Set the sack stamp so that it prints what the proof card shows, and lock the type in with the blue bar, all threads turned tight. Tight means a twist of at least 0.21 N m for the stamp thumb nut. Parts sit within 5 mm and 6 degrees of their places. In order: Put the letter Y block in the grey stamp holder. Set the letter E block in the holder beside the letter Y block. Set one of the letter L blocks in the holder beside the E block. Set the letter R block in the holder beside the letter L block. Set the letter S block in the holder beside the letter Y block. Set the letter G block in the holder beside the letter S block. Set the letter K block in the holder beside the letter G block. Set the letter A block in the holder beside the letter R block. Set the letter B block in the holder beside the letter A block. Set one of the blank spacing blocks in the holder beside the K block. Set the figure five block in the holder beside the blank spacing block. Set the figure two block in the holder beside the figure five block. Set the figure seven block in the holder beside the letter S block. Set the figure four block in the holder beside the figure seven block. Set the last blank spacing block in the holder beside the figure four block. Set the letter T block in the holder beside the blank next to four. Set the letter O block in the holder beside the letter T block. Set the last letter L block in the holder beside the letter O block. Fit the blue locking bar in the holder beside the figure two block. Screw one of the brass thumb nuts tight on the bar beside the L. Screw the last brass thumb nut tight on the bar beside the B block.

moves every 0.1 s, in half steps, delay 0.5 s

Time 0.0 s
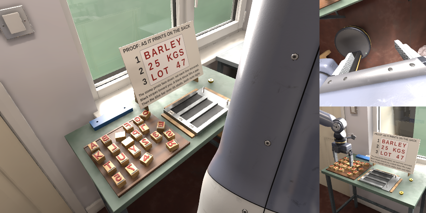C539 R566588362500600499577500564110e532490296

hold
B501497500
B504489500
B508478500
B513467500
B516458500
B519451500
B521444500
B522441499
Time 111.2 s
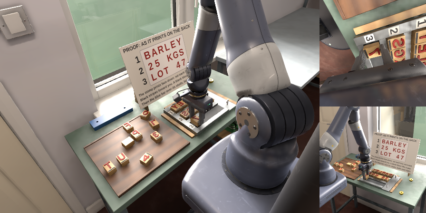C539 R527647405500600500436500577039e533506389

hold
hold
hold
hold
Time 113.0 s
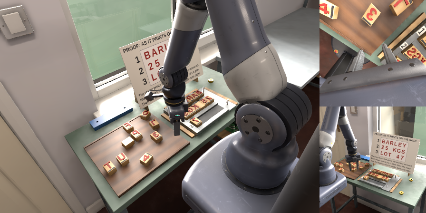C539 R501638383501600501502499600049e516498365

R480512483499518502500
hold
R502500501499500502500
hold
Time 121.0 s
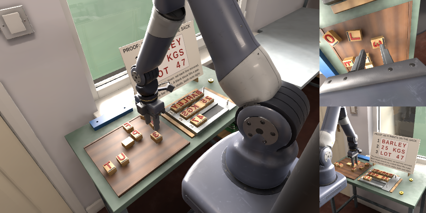C539 R481638392500600500568500426039e511503369

hold
hold
hold
hold
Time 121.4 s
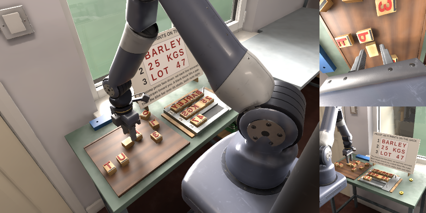C539 R461643385501600500568500427039e498509365

R503512499
R503526499500502500500
R501528498
R501522498
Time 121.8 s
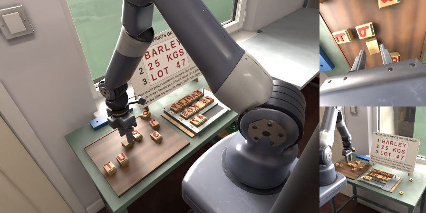C539 R459644384500600500569500427039e495511364

R503512499
R502506501
hold
hold
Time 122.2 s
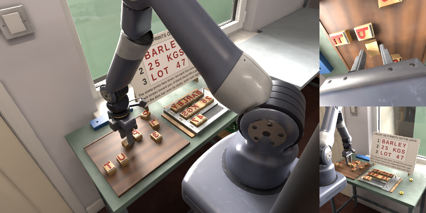C539 R459648384500600500568500427039e494513365

R503498499500500500480
hold
hold
hold
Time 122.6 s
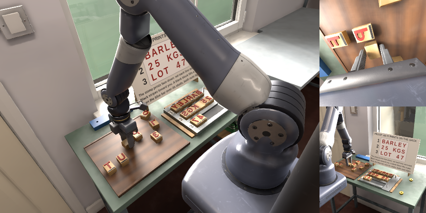C539 R459650384500600500568500427039e492516366

hold
hold
R502472501
R504446500500498500500
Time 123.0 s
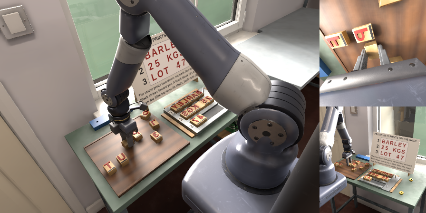C539 R459650384500600500568500427030e492516366

R522440506500490500500
R545448515500478500500
R575464531500462500500
R600480539500448500500
R615488545500440500500
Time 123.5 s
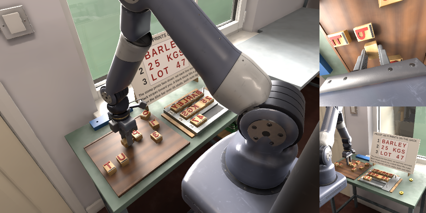C539 R459646384500600500568500427029e493514365

R616492544501440498500
R615496545501440498500
R615500545501440498500
R615500545503440499500
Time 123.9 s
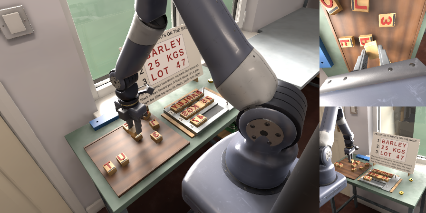C539 R471637389500600500582500443029e503505365

R618500545503438499500
R616502544501440498500
R612506543501442498500
R610514545501442498500
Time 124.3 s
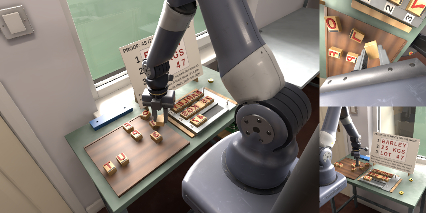C539 R495636399500600499599500484029e517500371

R605518542502444497500
R583518533502456497500
R557514522501470498500
R528508512
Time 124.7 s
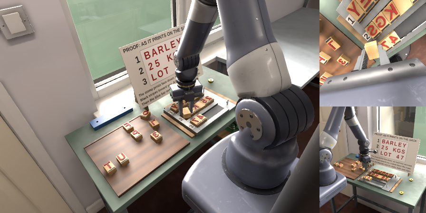C539 R520636408499600500596501529029e531499378

R510502503501496498500
hold
hold
hold
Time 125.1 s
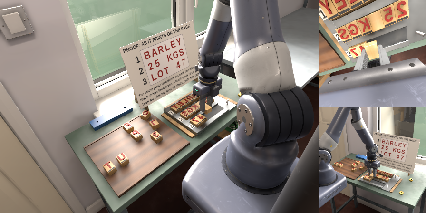C539 R539640416500600500579500561029e544501386

hold
R500518500499500502500
R502534501
R503536499
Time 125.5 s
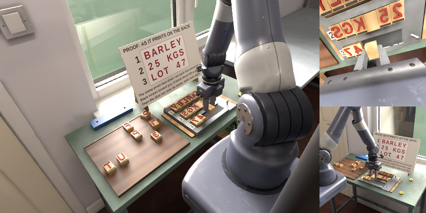C539 R541640417500600500577500564029e545502387

R501526498
R499516497
R500510500
hold
R501502498500500500510
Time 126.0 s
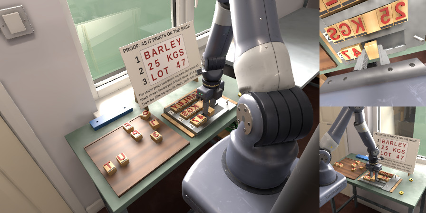C539 R542646417500600500577501564029e545506392

R501500498500500500507
hold
hold
hold
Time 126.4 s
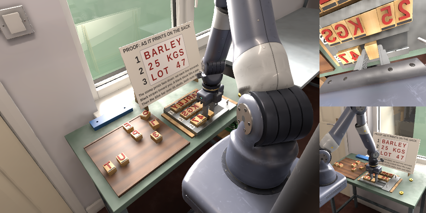C539 R542649417500600500577500564029e545508394

hold
hold
hold
R499500497
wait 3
R498472499
R493448496500502500500
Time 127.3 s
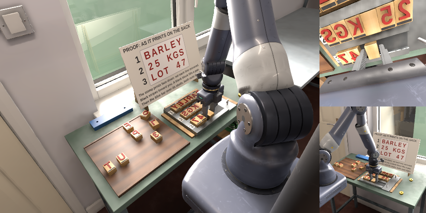C539 R542649417500600500577500564036e545509394

R470452480501514498500
R442470461500526500513
R415480444500538500500
R399486435500548500500
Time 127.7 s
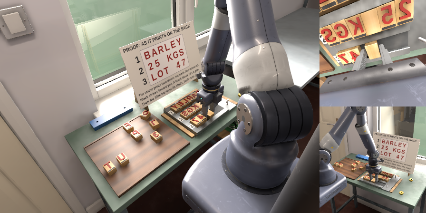C539 R541647417500600500577500564036e545507393

R391490430499552502500
R389494429499552502500
R391496430499550502500
R390498430499550502500
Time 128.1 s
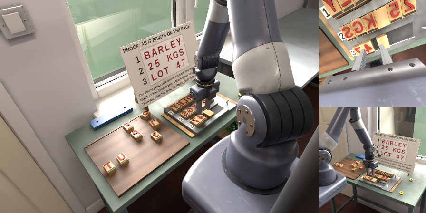C539 R533639411500600500585500553041e541501385

R389500429498552503500
R390500430498550503500
R389500429499552502500
R389500429499552502500
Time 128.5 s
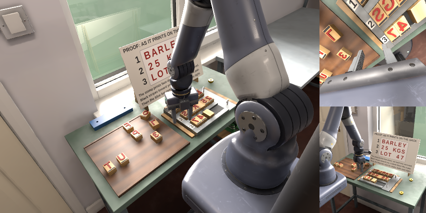C539 R510638396501600500598499518049e526499375

R392504431499550502500
R392510431499550502500
R392520431499550502500
R399524435498548503500
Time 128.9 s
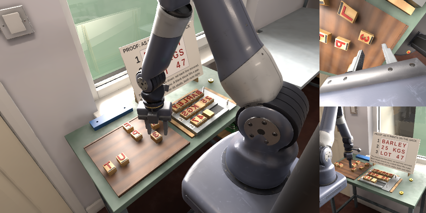C539 R486638381501600500598499480049e512500365

R420522447498538503500
R444516464499526502500
R473508484499514502500
R491502495
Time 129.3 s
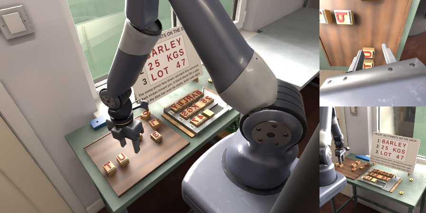C539 R463639366501600500584499445049e499504354

hold
hold
R500512504500500500500
R499526506
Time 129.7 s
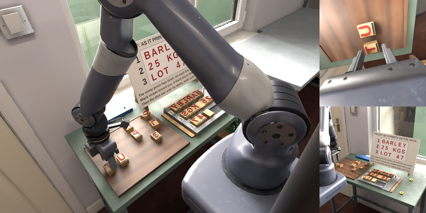C539 R447644356500600500567500426049e489511347

R500528504
R502522501
R503512499
R503506499
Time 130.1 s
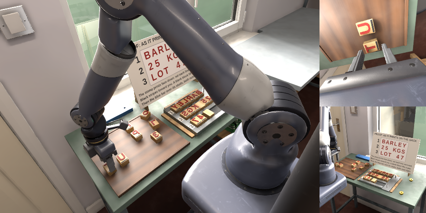C539 R447644356500600500567500426049e488512347

hold
hold
R502500501500500500480
hold
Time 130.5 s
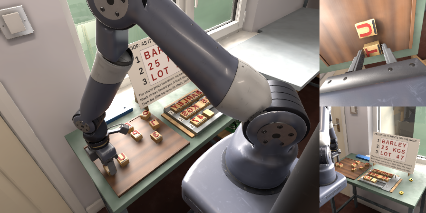C539 R446650357500600500567500426049e485515348

hold
hold
hold
hold
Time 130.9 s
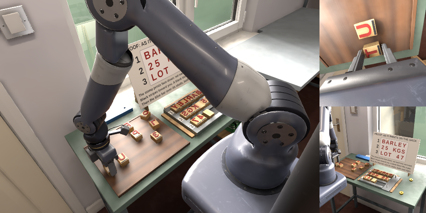C539 R446650356500600500567500426045e484516348

hold
hold
R504496500
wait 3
R502470501
R505444503
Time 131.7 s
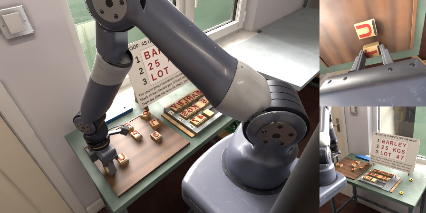C539 R446650357500600500567500426039e484516348

R524440514
R546452528
R574468547
R596480562
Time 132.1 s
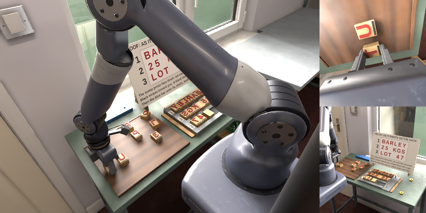C539 R447650357500600500567500426039e485516348

R604488567
R608492569501502498500
R608496569
R608498569
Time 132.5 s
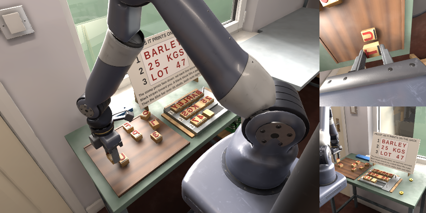C539 R456638363500600500567500426039e496505350

R608500569
R609500570
R609500570501502498500
R608500569
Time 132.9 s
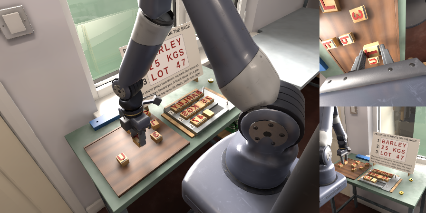C539 R478636377500600499566500425039e508500360

R609500570
R607500571503502499500
R605504570
R607508571
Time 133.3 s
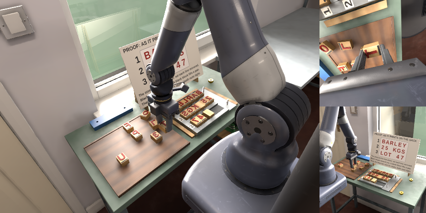C539 R501636392500600499566499425039e521498370

R606514568
R601518565
R580518550
R554512535501502498500
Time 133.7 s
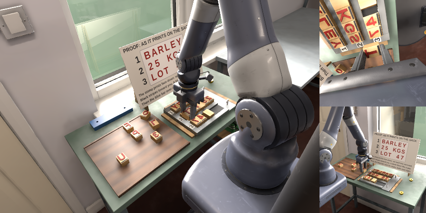C539 R521636405499600500565500424039e532498377

R530506520
hold
hold
hold
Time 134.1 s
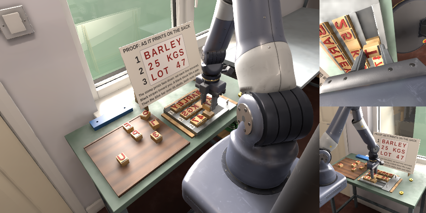C539 R544640419499600500565500424039e548502388

hold
hold
R497500501
hold
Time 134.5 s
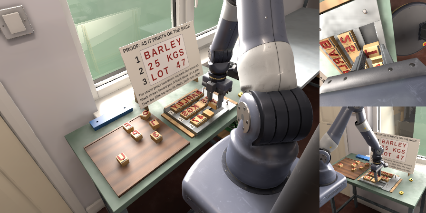C539 R548640422500600500564500423039e550504389

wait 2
R499520497
R499538497
R500538500
R500526500
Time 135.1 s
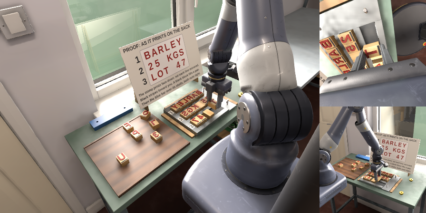C539 R548641422500600500564500423039e550504389

R496516495
R491512492
R488506488
R487500487
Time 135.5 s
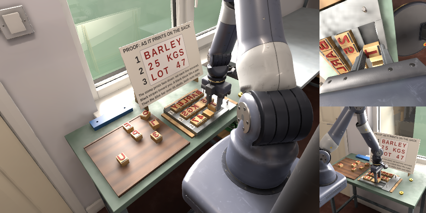C539 R547645422500600500564500423039e550507393

R488500488500500500500
R491502492500500500510
hold
hold
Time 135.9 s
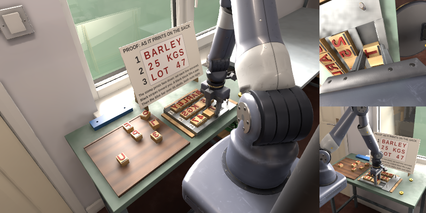C539 R547649421500600500564500423039e549510396

hold
hold
hold
R500476496
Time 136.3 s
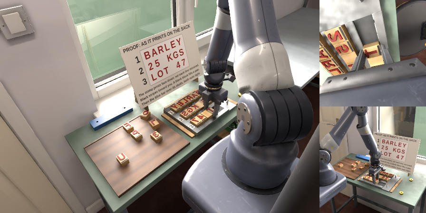C539 R544649419500600500564500423048e547509395

R498452496500496500500
R478450501500482500500
R457464502500466500500
R432476504500448500500
R416484504500432500500
R408490506500426500500
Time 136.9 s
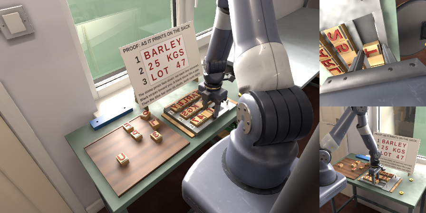C539 R544648419500600500564500423049e547508394

R406492505500426500500
R409496504500426500500
R409498504499426502500
R409500504499426502500
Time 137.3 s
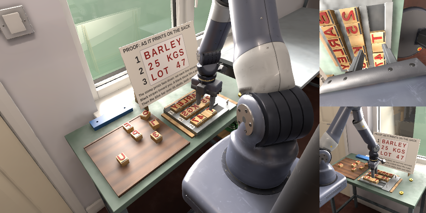C539 R535639419500600500580500441049e542503387

R409500504500426500500
R409504504500426500500
R411508505499428502500
R411516505501428503500
